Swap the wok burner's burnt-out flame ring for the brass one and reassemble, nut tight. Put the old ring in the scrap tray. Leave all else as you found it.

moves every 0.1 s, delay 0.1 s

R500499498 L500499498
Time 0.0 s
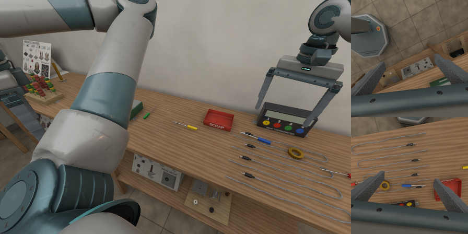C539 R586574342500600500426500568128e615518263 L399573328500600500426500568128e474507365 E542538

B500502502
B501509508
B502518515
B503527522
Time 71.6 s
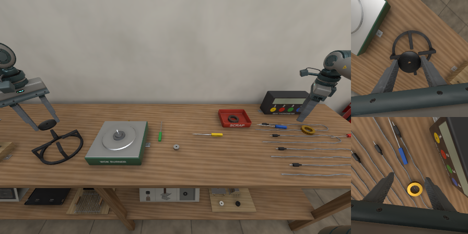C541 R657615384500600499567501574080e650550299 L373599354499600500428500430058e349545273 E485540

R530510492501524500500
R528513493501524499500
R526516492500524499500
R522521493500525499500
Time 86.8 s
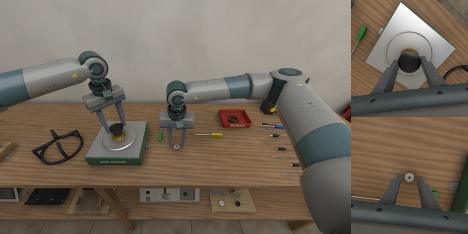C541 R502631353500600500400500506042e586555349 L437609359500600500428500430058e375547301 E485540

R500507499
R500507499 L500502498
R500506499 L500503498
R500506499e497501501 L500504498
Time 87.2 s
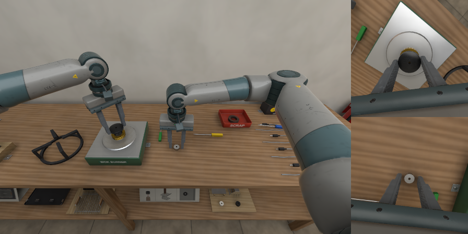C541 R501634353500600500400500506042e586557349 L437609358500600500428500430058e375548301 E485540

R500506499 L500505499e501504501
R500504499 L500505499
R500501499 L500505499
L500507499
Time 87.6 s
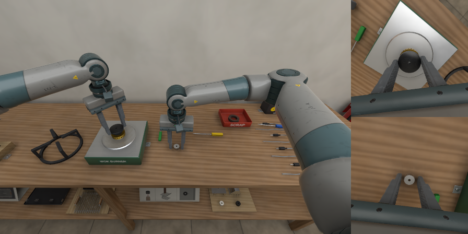C541 R501635353500600500400500506042e586556349 L437611358500600500428500430058e375548301 E485540

L500507499
L500506499
L500506499
L500504499
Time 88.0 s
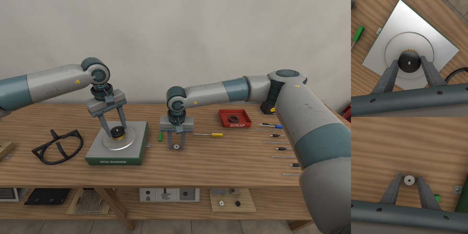C541 R501636353500600500400500506042e586556349 L437614358500600500428500430058e375550301 E485540

L500502499
hold
hold
hold
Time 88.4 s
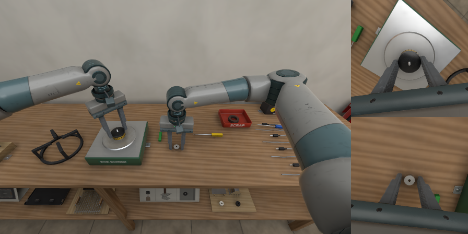C541 R501636353500600500400500506042e586556349 L438615358500600500428500430058e375550301 E485540

R500499499500500500477 L500499499500500500512
hold
hold
hold
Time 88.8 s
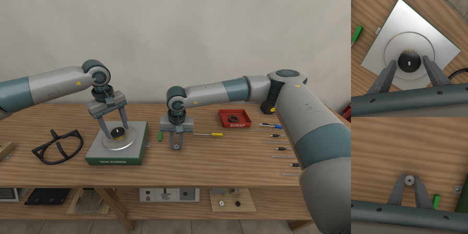C541 R501636353500600500400500506024e586556349 L437615359500600500428500430070e375550301 E485540

R500493499500498500500 L499494498
R499478499500494500500 L498481499
R494461499500489500500 L490470499
R486447500500484500500 L473465499
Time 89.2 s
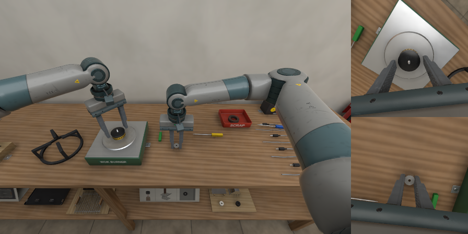C541 R501630353500600500400500500024e585553349 L437611358500600500428500430070e374548301 E485540

R474441500500479500500 L456470499
R461443501500477499500 L443481500
R450450503500476499500 L435490501
R441460504500476499500 L433496501
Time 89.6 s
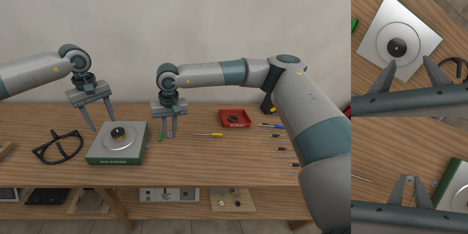C541 R490612354500600500403500476024e575543351 L420603359500600500428500430070e366545294 E485540

R435470504500476500500 L432498500500500500472
R432478504500476501500 L433499500e477501474
R430485504500476501500 L433499500
R429490504501476501500 L434499500
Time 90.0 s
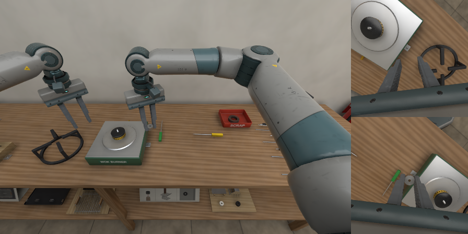C541 R469604356501600499413500451024e553540352 L398603360501600500428500430042e359546285 E485540

R428495504501476501500 L434500500
R429499505501476501500 L434504500
R436505504501478501500 L437510500
R453514503501482501500 L443521500
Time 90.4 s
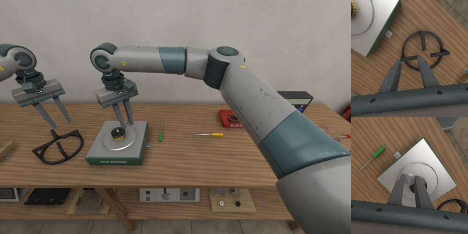C541 R445603358501600499429500429024e530540349 L377605360501600499428500430042e354547279 E485540

R472518502501487501500 L453530500
R488514501 L469534500
R497507501 L484530500
L494518499
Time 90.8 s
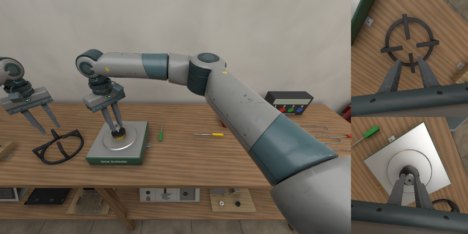C541 R438608359501600500438500422024e523544347 L364615361501600499428500430042e352552276 E485540

L498508499
hold
hold
hold
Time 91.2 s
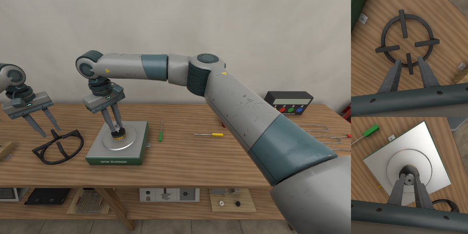C541 R438608359501600500438500422024e522544347 L363617361500600500428500430042e352553276 E485540

L502499499
hold
R502499499
R503499499
hold
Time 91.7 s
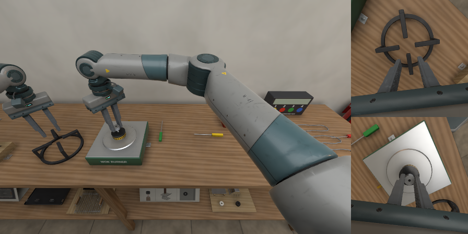C541 R438608359501600500438500422024e523544347 L363617361500600500428500430042e352553276 E485540

hold
R502498499
hold
hold
R501499499
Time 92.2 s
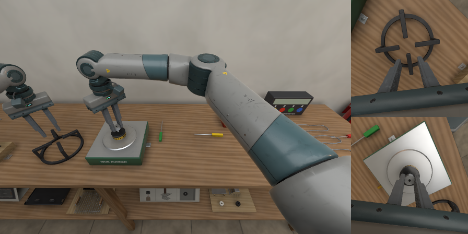C541 R438608359501600500438500422024e523544347 L363617361500600500428500430042e352553276 E485540

R501501499
R501503499
R501504499
R501505499
R501506499
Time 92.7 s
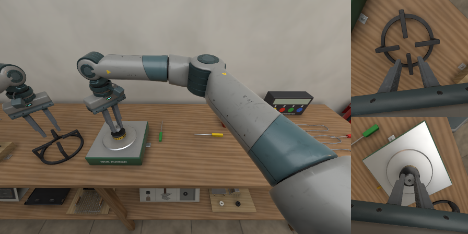C541 R438610359501600500438500422024e523545347 L363617361500600500428500430042e352553276 E485540

R501506499
R502505499
R502503499501499501500
hold
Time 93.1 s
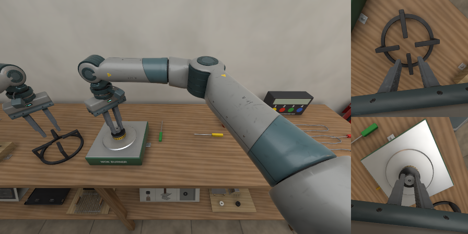C541 R438612359500600500438500421024e523546347 L363618361500600500428500430042e352553276 E485540

hold
R502500499500500500500
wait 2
R502500499500523500500
R502500499500547500500
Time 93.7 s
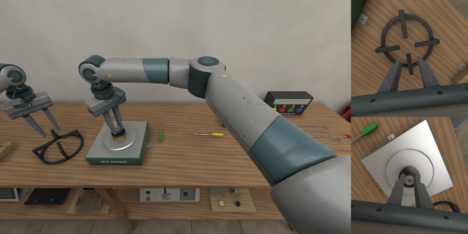C541 R438612359500600500438500422024e523546348 L363617361500600500428500430042e352553276 E485540

R502500499500565500500
R502500499500571500500e497494498
R502500499500573500500 Le502498502
R502500499500574500500
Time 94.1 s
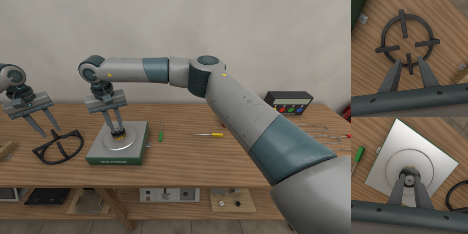C541 R438612359500600500402500480024e523543347 L363617361500600500428500430042e352553276 E485540

R502500499500574500500
R502500499500574500500
R501500499500574500500
R501500499500573500500
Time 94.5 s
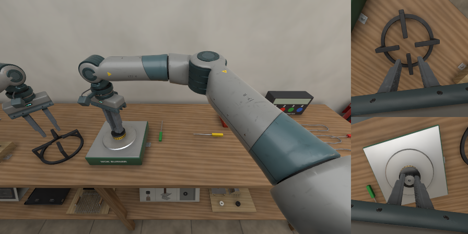C541 R438612359500600500419500559024e523542347 L363617361500600500428500430042e352552276 E485540

R501499499500573500500
R501499499500574500500
R501499499500574500500
R501499499500574500500
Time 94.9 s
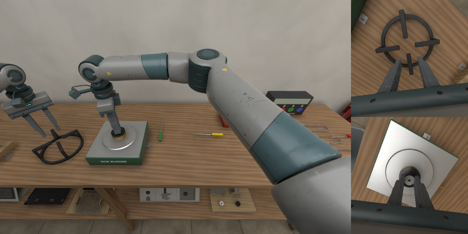C541 R438612359500600500490500599024e523540347 L363617361500600500428500430042e352552276 E485540

R501499499500574500500
R501499499500574500500
R501499499500574500500
R501499499500574500500
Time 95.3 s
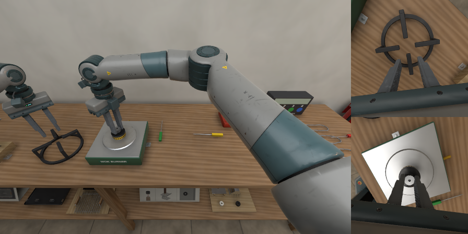C541 R438612359500600500567500574024e523538347 L363617361500600500428500430042e352552276 E485540

R501499499500574500500
R501499499500573500500
R502499499500573500500
R502499499500573500500
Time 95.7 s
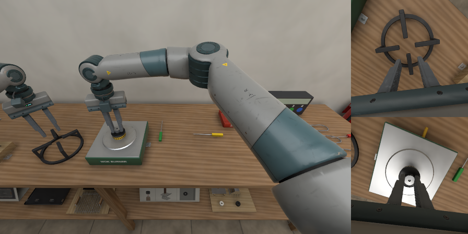C541 R438612358500600500600500500024e523535346 L363617361500600500428500430042e352552276 E485540

R502499499500574500500
R502499499500570499500
R502499499500551499500
hold
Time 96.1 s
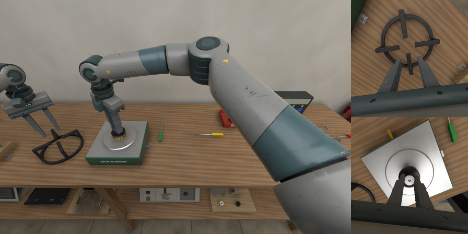C541 R438612358500600500570500428024e522532345 L363617361500600500428500430042e352552276 E485540

hold
hold
hold
hold
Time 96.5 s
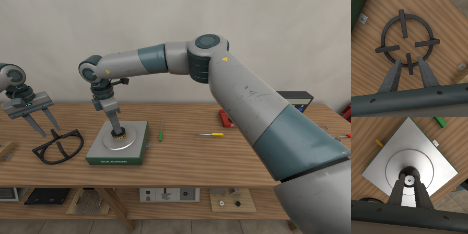C541 R438612358500600500557500418024e522532345 L363617361500600500428500430042e352552276 E485540

R502499499500478500510
R502499499500454500508
R502499499500436500500
R502500500500430500500
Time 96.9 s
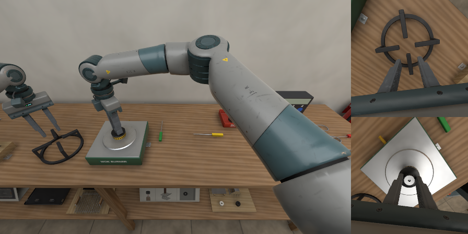C541 R438612358500600500579500438032e523534346 L363617361500600500428500430042e352552276 E485540

R501499500500428500500
R501499499500427500500
R501499499500426500500
R501499499500426500500
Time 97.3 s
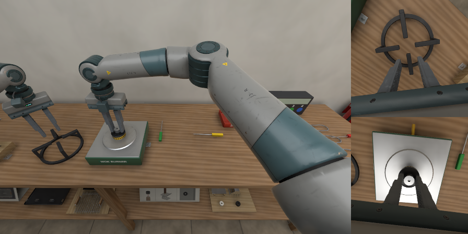C541 R438612359500600500599500515032e523537346 L363617361500600500428500430042e352552276 E485540

R501499499500426501500
R501499499500426501500e498507501
R502499499500426500500
R502499499500427500500
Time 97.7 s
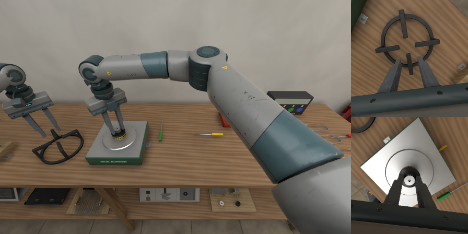C541 R438612359500600500555500584032e523539347 L363617361500600500428500430042e352552276 E485540

R501499499500427500500
R501499499500427500500
R501499499500426500500
R501499499500426500500
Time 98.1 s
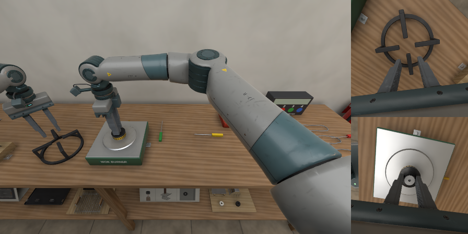C541 R438612359500600500475500597032e523542347 L363618361500600500428500430042e352552276 E485540

R502499499500426500500
R502499499500426500500
R501499499499426500500
R501499499500427500500
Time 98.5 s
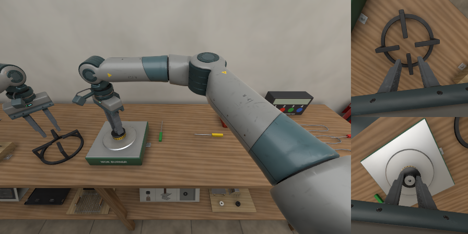C541 R438612358500600500411500546032e523544347 L363618361500600500428500430042e352552276 E485540

R501499499500427500500
R502499499500427500500
R502499499500426500500
R501499499500434500500
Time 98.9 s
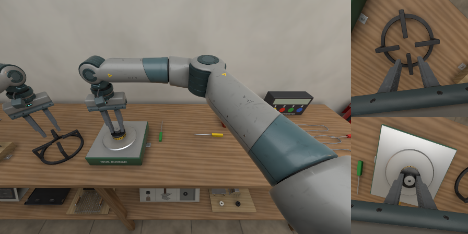C541 R438612358500600500406500466032e523545348 L363618361500600500428500430042e352552276 E485540

R501499499500472500500
R501499500500517500488
R501499500500551500500
R501499499500567500500
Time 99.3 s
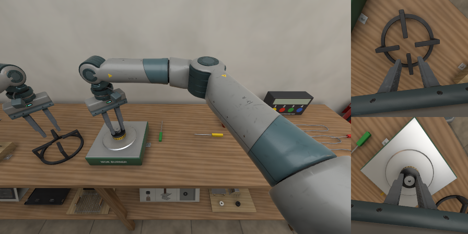C541 R438612358500600500417500445024e523546348 L363618361500600500428500430042e352552276 E485540

R502499500500572500500
R502499500500573500500e498495499
R502499500500573500495
R502499500500574500500
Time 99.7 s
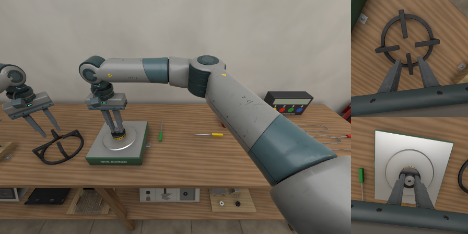C541 R438613359500600500402500521024e523544348 L363618361500600500428500430042e352552276 E485540

R502499500500574500500
R502499499500574500500
R502499499500574500500
R502499499500574499500
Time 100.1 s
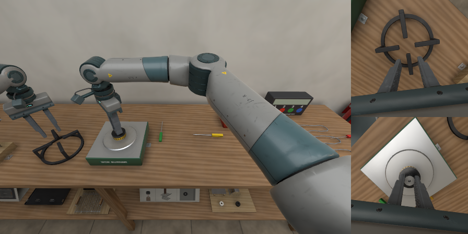C541 R438613359500600500450500587024e523543347 L363618361500600500428500430042e352552276 E485540

R502499499500574499500
R502499499500573499500
R502499499500573500500e497491497
R502499499500574500500
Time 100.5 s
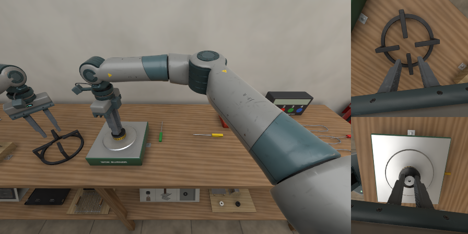C541 R438613359500600500531500595024e523541347 L363618361500600500428500430042e352552276 E485540

R502499499500574500500
R502499499500574499500
R502499498500574499500
R502499498500574500500
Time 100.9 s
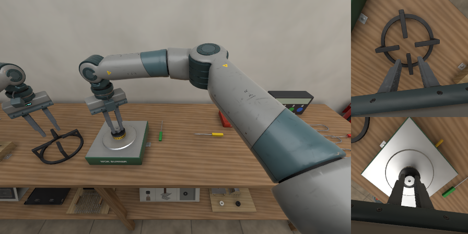C541 R438612359500600500591500541024e523536346 L363617361500600500428500430042e352552276 E485540

R502499498500574500500
R502499498500573500500
R502499498500573500500
R502499498500570500500
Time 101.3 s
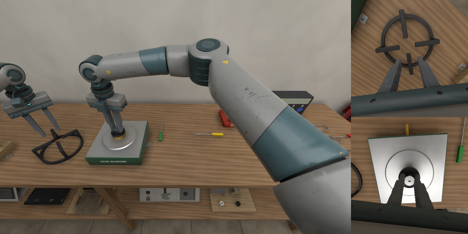C541 R438612359500600500592500460024e523533345 L363617361500600500428500430042e352552276 E485540

R502499498500551500500
hold
hold
hold
